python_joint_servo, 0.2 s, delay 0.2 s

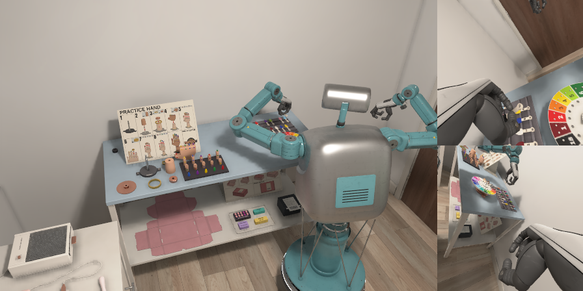R joints 14 79 42 125 112 -91 -10, 401 -351 165, 0 0 -100, 67 74 0, 8, tips 17 31 106, 18 63 108, 6 43 74. L joints 103 47 -61 107 92 -79 3, 551 150 152, 1 0 -100, -56 83 0, 0, tips 17 -35 106, 19 -54 108, 7 -44 69. Torso joints 131. Base. Camera -1197 705 1221, 81 -8 -58, -11 -99 -2
right.servo_j([0.239, 1.379, 0.740, 2.179, 1.948, -1.589, -0.175])
right.gripper.move(0.008)
right.move_thumb(0.017, 0.031, 0.106)
right.move_index(0.018, 0.063, 0.108)
right.move_middle(0.006, 0.043, 0.074)
left.servo_j([1.805, 0.827, -1.056, 1.861, 1.611, -1.375, 0.051])
left.gripper.move(0.000)
left.move_thumb(0.017, -0.035, 0.106)
left.move_index(0.019, -0.054, 0.108)
left.move_middle(0.007, -0.044, 0.069)
torso.move(0.131)
base.move(0.000, 0.000, 0.000)

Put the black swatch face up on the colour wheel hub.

right.servo_j([0.237, 1.379, 0.737, 2.178, 1.946, -1.587, -0.177])
left.servo_j([1.636, 1.080, -1.041, 2.223, 1.549, -1.256, 0.138])
left.move_thumb(0.017, -0.037, 0.105)
left.move_index(0.020, -0.052, 0.107)
left.move_middle(0.007, -0.043, 0.068)
torso.move(0.132)
